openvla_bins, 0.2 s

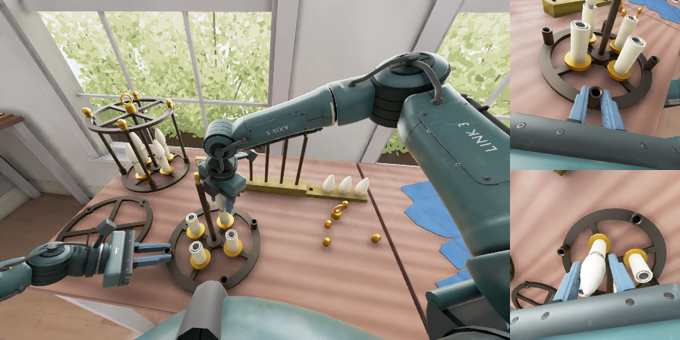R -89 87 511, -12 70 71, 80 49 -35, 43. L -233 215 488, 80 16 58, 38 61 -70, 20. Base. Camera 515, 0 -75 -66

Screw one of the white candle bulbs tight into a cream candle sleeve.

128 128 128 128 67 74 102 128 128 128 128 128 128 36 128 128 128
